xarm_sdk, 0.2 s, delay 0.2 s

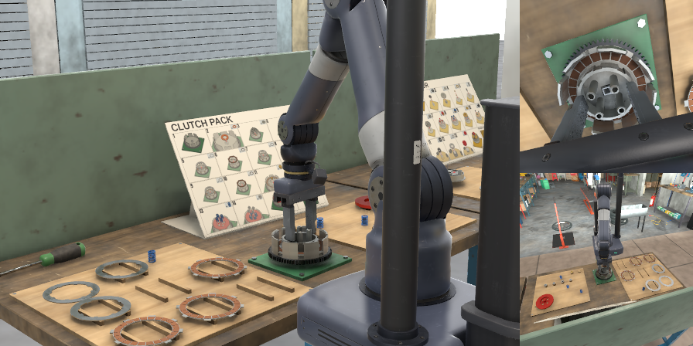R 415 -59 931, -2 -1 -100, -12 99 0, 53. Base. Camera -747 916 1422, 78 -58 -23, -60 -80 -2
arm.set_servo_cartesian([414.8, -58.7, 931.5, -179.7, -1.2, -173.0])
arm.set_gripper_position(413)
base.move(0.0, 0.0, 0.0)

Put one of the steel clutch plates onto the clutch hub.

arm.set_servo_cartesian([415.0, -58.8, 949.6, -179.7, -1.2, -184.9])
base.move(0.0, -0.1, 0.0)
